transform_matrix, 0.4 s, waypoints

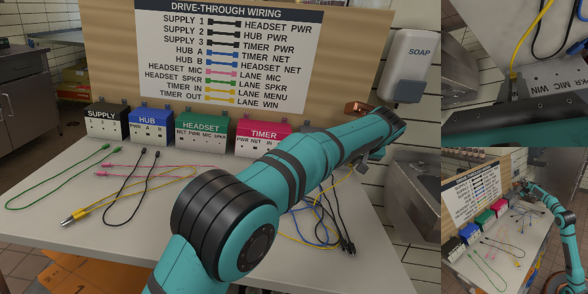R 706 -769 53, 56 -16 -81, 27 96 0, 12. Base. Camera -28 -227 490, 88 -14 -46, -12 -99 6
matrix: -0.779 0.273 0.564 0.706 0.221 0.962 -0.161 -0.769 -0.587 0.000 -0.810 0.053; gripper: 0.012
base: 0.000 0.000 0.000

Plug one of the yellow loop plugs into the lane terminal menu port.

matrix: -0.768 0.272 0.580 0.703 0.216 0.962 -0.165 -0.769 -0.603 -0.002 -0.798 0.052; gripper: 0.000
